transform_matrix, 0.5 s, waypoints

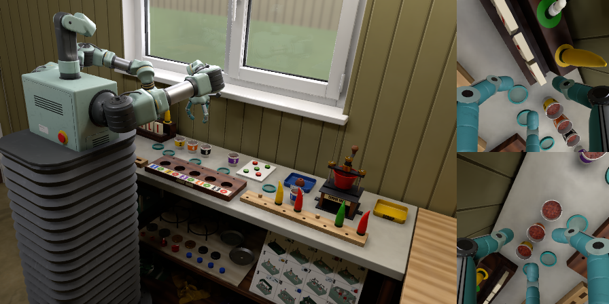R 633 -103 197, 23 3 -97, -97 -5 -23, 59, tips 0 -37 147, 32 18 146, -33 19 146. L 598 160 158, 27 1 -96, 96 6 27, 59, tips 0 38 147, 32 -19 147, -32 -19 147. Base. Camera -748 -1096 809, 78 47 -42, 54 -84 7
right matrix: 0.056 -0.972 0.228 0.633 -0.998 -0.051 0.029 -0.103 -0.017 -0.229 -0.973 0.197; gripper: 0.059; thumb: 0.000 -0.037 0.147; index: 0.032 0.018 0.146; middle: -0.033 0.019 0.146
left matrix: -0.058 0.961 0.271 0.598 0.998 0.057 0.009 0.160 -0.007 0.271 -0.962 0.158; gripper: 0.059; thumb: 0.000 0.038 0.147; index: 0.032 -0.019 0.147; middle: -0.032 -0.019 0.147
base: 0.000 0.000 0.000

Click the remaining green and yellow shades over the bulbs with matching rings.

right matrix: 0.056 -0.972 0.228 0.633 -0.998 -0.050 0.032 -0.104 -0.020 -0.229 -0.973 0.197; thumb: 0.000 -0.037 0.146; index: 0.033 0.018 0.147
left matrix: -0.058 0.961 0.271 0.598 0.998 0.057 0.011 0.158 -0.004 0.271 -0.963 0.158; index: 0.032 -0.018 0.147; middle: -0.033 -0.019 0.147
base: -0.014 -0.144 -0.150
